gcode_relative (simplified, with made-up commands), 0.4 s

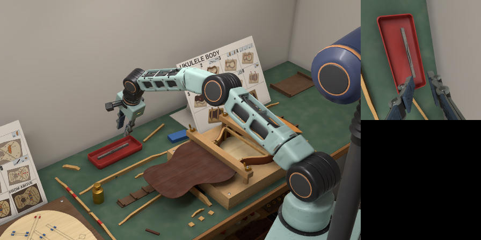R 783 -226 54, 34 -18 -92, 88 -28 38, 30. Base. Camera -154 1111 1216, 38 -73 -57, -88 -47 1

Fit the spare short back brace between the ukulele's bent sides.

G91 G1 X-41.8 Y-86.7 Z0.2 A-6.6 B5.9 C3.6 S30.0
